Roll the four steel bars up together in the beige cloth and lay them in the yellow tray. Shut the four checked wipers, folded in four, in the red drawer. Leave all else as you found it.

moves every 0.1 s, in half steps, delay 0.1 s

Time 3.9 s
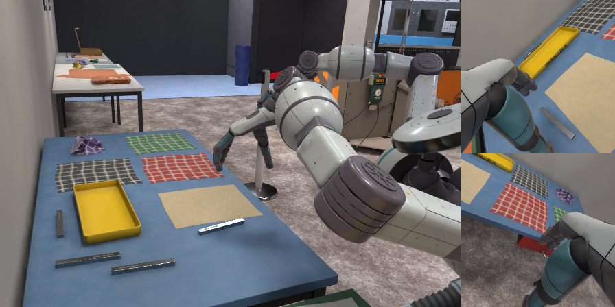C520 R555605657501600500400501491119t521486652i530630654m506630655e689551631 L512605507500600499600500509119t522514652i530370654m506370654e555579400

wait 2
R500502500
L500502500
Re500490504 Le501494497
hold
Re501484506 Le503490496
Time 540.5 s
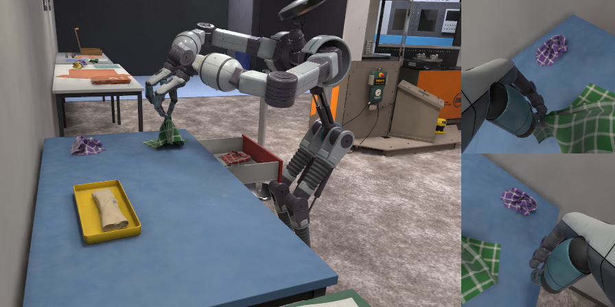C520 R416613728503600501406503465003t520545653i531570656m505569655e466534848 L435612674504600500593496536000t522449652i532434654m505435653e550570614

R512540492481510498500t501490500i499511500m501511500
R512542492481512498500t501490500i499511500m500511500
R513540490479512497500t501490500i499511500m500511500
R514540491479512497500t500492500i500508499m500508500e502532514
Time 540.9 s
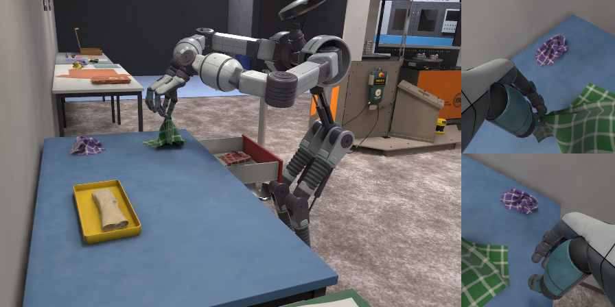C520 R419622725505599487404501473029t521533653i530583656m506583655e466542851 L435612674504600500593496536000t522449652i532434654m505435653e550570614

R512538492481512498500
R511536490484512499500t500498500i500501499
R510532489486508498500
R506528488491506500500
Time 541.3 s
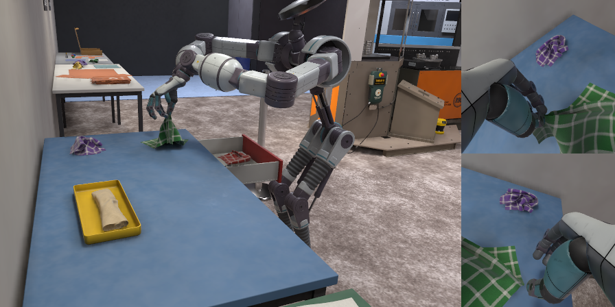C520 R422629723505596474402500481038t521529653i530587654m506587655e466549853 L435612674504600500593496536000t522449652i532434654m505435653e550570614

R501524488496504500500
R503522488495504498500
R503522488495504498500
R503522488496504500500
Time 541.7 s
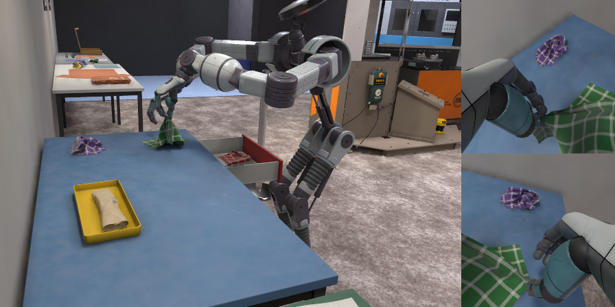C520 R422635720505595470401500485038t521529653i530587654m506587655e465553851 L435612674504600500593496536000t522449652i532434654m505435653e550570614

R503524488496504500500e497514488
R503522488496504500500e497512488
R503520488496502500500e498516490
R502524490496502500500e498520490
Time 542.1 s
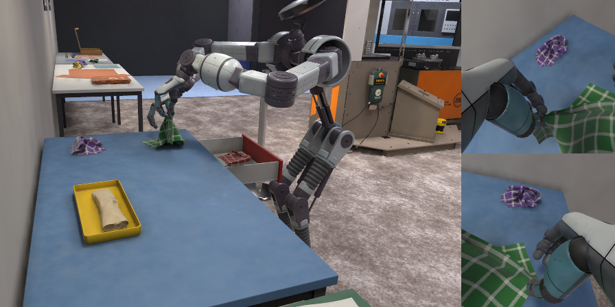C520 R423639717505594467401500486038t521529653i530587654m506587655e465557849 L435612674504600500593496536000t522449652i532434654m505435653e550570614

R500518491e498514490
R501514493e498510490
R502514495e498510492
R502516495e498510492
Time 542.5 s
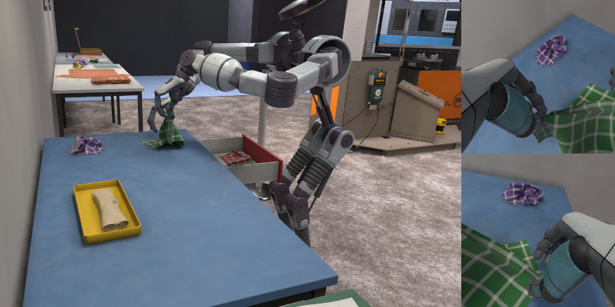C520 R423643715504594466401500487038t521529653i530587654m506587655e464559848 L435612674504600500593496536000t522449652i532434654m505435653e550570614

R500514496e498506496
R500514496
R500514496
R500512496
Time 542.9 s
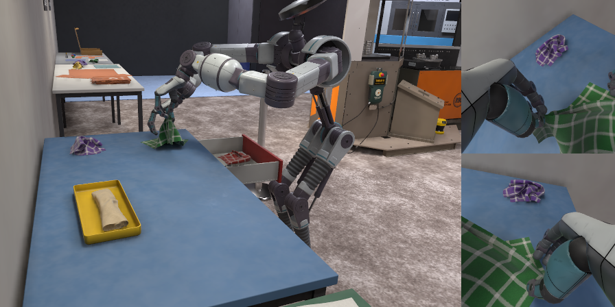C520 R423646714504594466401500487038t521529653i530587654m506587655e464561846 L435612674504600500593496536000t522449652i532434654m505435653e550570614

R500514496
R500514496
R501510497
hold
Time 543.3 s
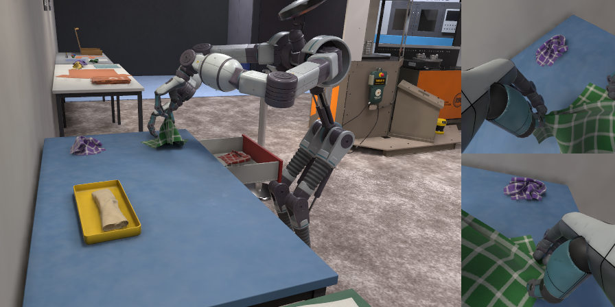C520 R423648713504594466401500487038t521529653i530587654m506587655e464563845 L435612674504600500593496536000t522449652i532434654m505435653e550570614

hold
R500500500
Rt501501501i500499501m500497500
R499502498t501504501i500496501m500494500
Rt500505500i500495500
R499502498t500506500i500493500m500494500
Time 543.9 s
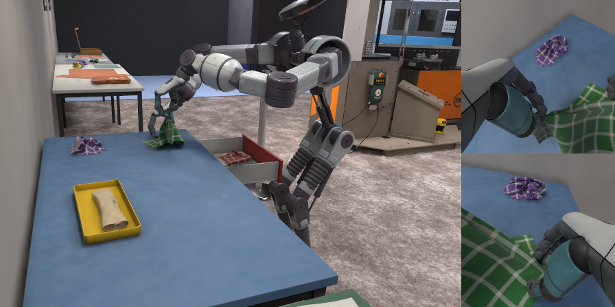C520 R423649713504594466401500487032t521531654i530585655m506583655e464563845 L435612674504600500593496536000t522449652i532434654m505435653e550570614

R499502498t500505500i500493500m500494500
Rt500504500i500494500m500494500
Rt500505500i500493500m500494500
Rt500505500i500493500m500495500
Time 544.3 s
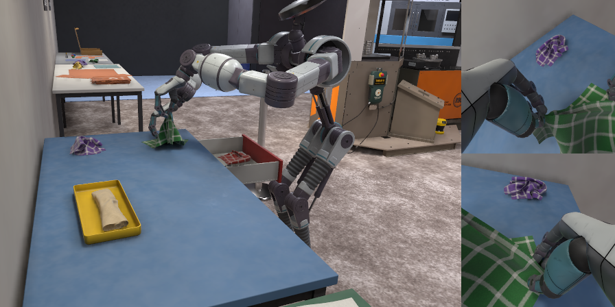C520 R423649713504594466401500487019t522537654i530577655m506576655e463563845 L435612674504600500593496536000t522449652i532434654m505435653e550570614

Rt500505500i500493500m500495500
Rt500505500i500493500m500495500
Rt500505500i500493499m500495500
Rt500506500i500493499m500495500
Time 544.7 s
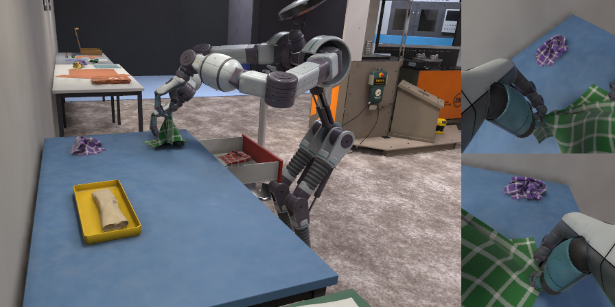C520 R423649713504594466401500487003t522544654i530567655m506568654e463563845 L435612674504600500593496536000t522449652i532434654m505435653e550570614

Rt500506500i500493499m500495500
Rt500506499m500495500
Rt500508499m500495500
Rt500510497i499493497m500499499
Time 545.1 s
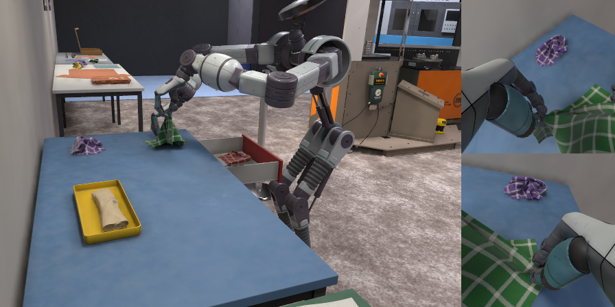C520 R423649713504594466401500487000t521546654i530564655m506563654e463563845 L435612674504600500593496536000t522449652i532434654m505435653e550570614

Rt502522492i498485494m500495497
Rt503533486i498477490m501491495
Rt504535485i499474489m501490495
hold
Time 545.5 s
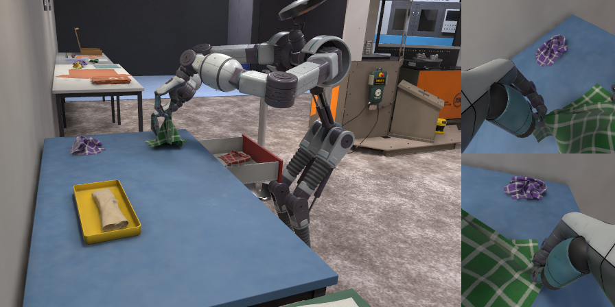C520 R423649713504594466401500487000t521547654i529565655m506561654e463563845 L435612674504600500593496536000t522449652i532434654m505435653e550570614

hold
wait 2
R500502500
hold
hold
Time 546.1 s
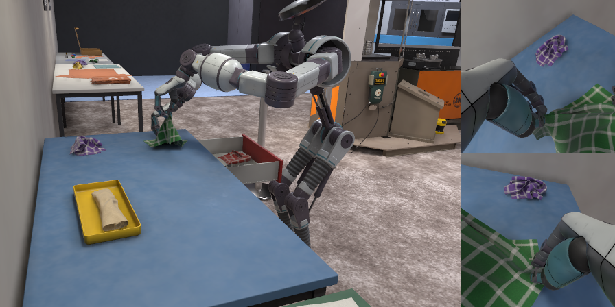C520 R423649713504594466401500487000t521546654i529564655m506561654e463563845 L435612674504600500593496536000t522449652i532434654m505435653e550570614

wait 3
R498492505504498500500
R496482511509496500500
R494476512509496500500e498466501
R496476511509496500500
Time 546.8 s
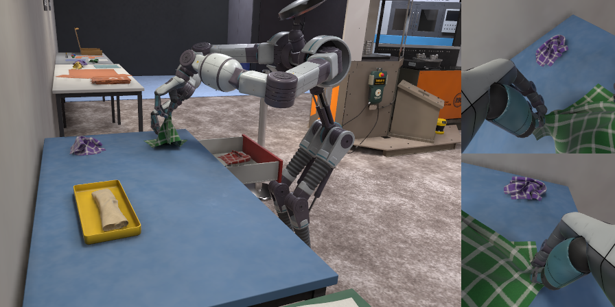C520 R422646715505595471401500485000t521546654i529564655m506561654e463559845 L435612674504600500593496536000t522449652i532434654m505435653e550570614

R496474511509496500500
R494476512511496499500
R493476512512494501500
R494476512512494501500
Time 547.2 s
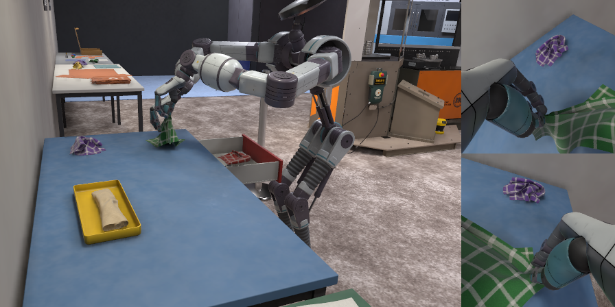C520 R421640718505598479402501481000t520547654i529564655m506561654e463554845 L435612674504600500593496536000t522449652i532434654m505435653e550570614

R494476512511496499500
R495476509511494499500
R495472509512494501500e499470494
R495470509512494501500e499468494
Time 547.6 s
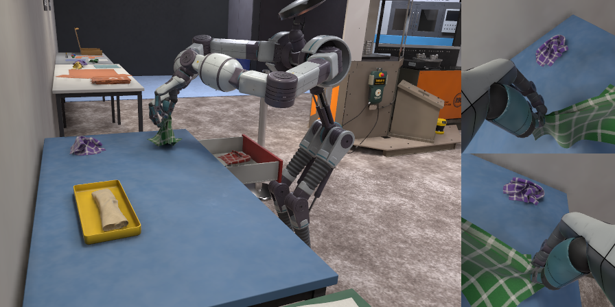C520 R420636720505599486403502478000t520547654i529564655m506561654e463548844 L435612674504600500593496536000t522449652i532434654m505435653e550570614

R495470509512494501500e500470496
R495472509512494501500e500474496
R494468507510494502500e501474497
R495470509512494501500e501476497
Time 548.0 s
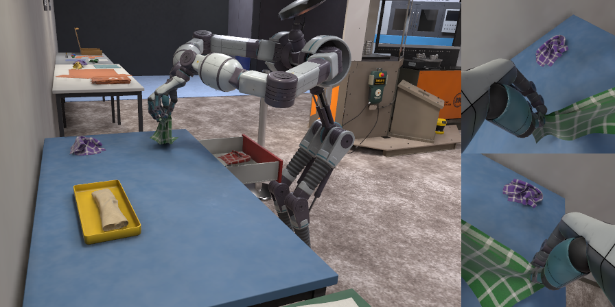C520 R419629723504600494404502473000t520547654i529564655m506561654e463543843 L435612674504600500593496536000t522449652i532434654m505435653e550570614

R496468506512494501500e501470493
R497468504512494501500
R497470504511494504500
R499472503511494504500
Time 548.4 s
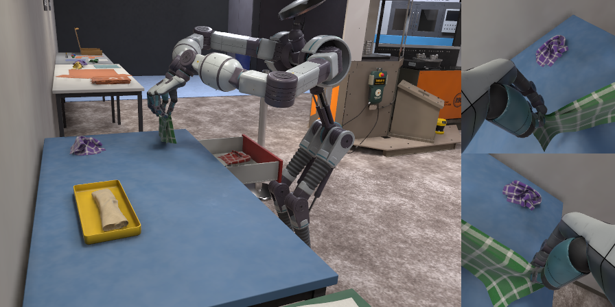C520 R418622724502600502405503469000t520547654i529564655m506561654e463537842 L435612674504600500593496536000t522449652i532434654m505435653e550570614

R499468503510494502500
R498466501510494502500
R499468503511494504500
R499472503511496504500
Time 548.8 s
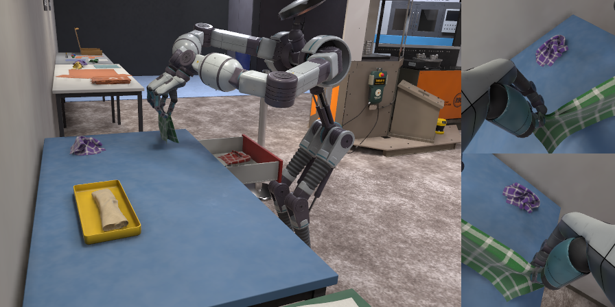C520 R418616725500600510406503465000t520547654i529564655m506561654e464533841 L435612674504600500593496536000t522449652i532434654m505435653e550570614

R498482501e502480495
hold
R500500500
hold
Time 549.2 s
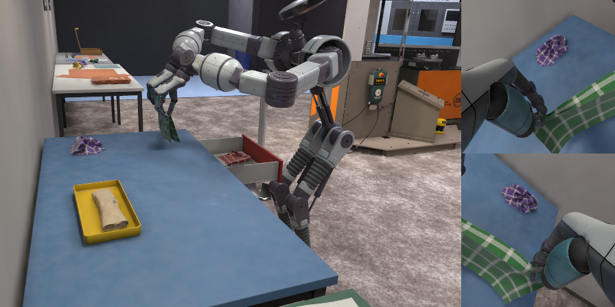C520 R417613725499599512407503464000t520547654i529564655m506561654e464530840 L435612674504600500593496536000t522449652i532434654m505435653e550570614

hold
hold
hold
hold
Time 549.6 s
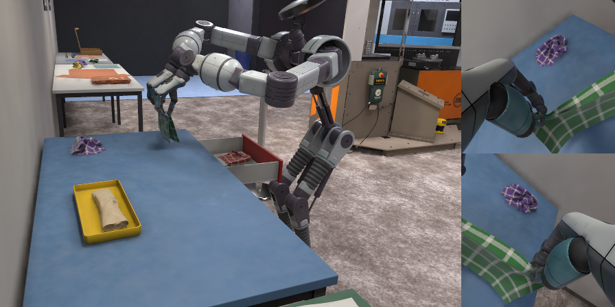C520 R417613725499599512407503464000t520547654i529564655m506561654e464530839 L435612674504600500593496536000t522449652i532434654m505435653e550570614

hold
hold
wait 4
R513500505 L513500505
R528500511 L529500510
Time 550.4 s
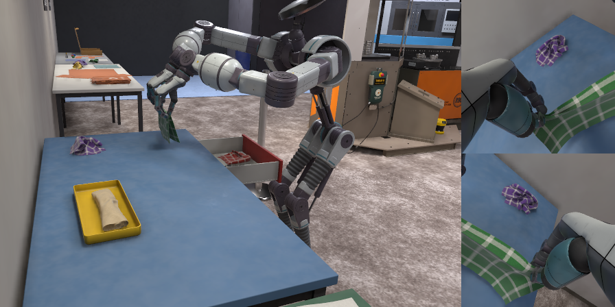C520 R418613725499599512407503464000t520547654i529564655m506561654e464530840 L435612674504600500593496536000t522449652i532434654m505435653e550570614

R535498514499498498500 L537498513
R535496514 L535498514
R535498512e505492515 L533500513
R533502513e504492514 L535500512
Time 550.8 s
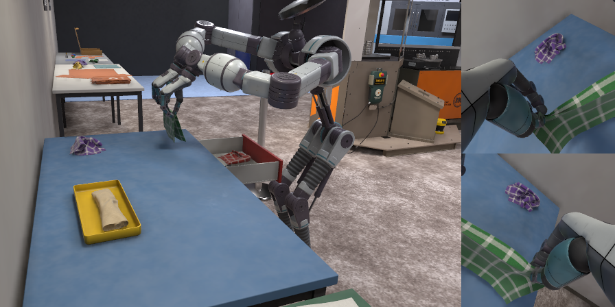C520 R425613728499599512407503463000t520547654i529564655m506561654e465530844 L443612677504600500593497536000t522449652i532434654m505435653e554571612

R532502511e505496515 L534500511501500497500
R534500511499500498500e503500516 L535500512
R535498512e505500515 L535500514
R533500513501502497500e502500514 L533500513
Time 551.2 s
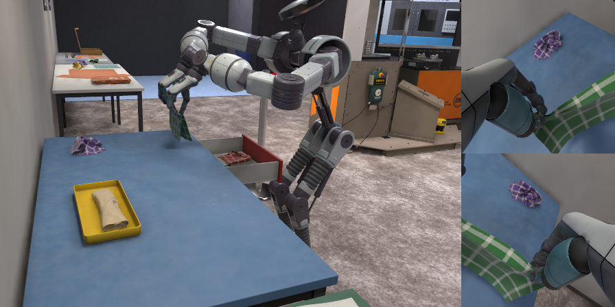C520 R433613731500599511407504463000t520547654i529564655m506561654e466530848 L451612680504600500593496536000t522449652i532434654m505435653e557571610

R525502510500500496500e502498510 L524502509500500496500
R519508507502500495500 L519508507
R511510504 L511510504502500495500
R507512501502500495500 L507512501502500495500
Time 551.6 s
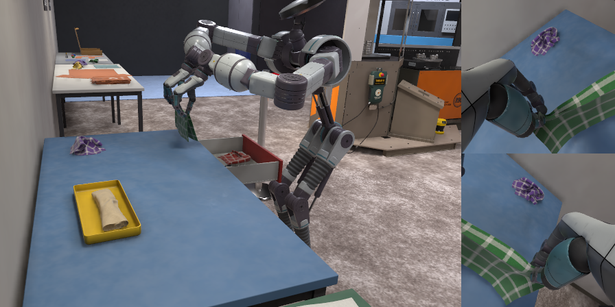C520 R437613733502599512407506464000t520547654i529564655m506561654e467530849 L455613682506600501593494536000t522449652i532434654m505435653e558571609

R500512500 L500512500502500495500
R495512498500500496500 L495512498
R489514496501500497500 L489512496501500497500
R486512493501500497500 L486514493501500497500
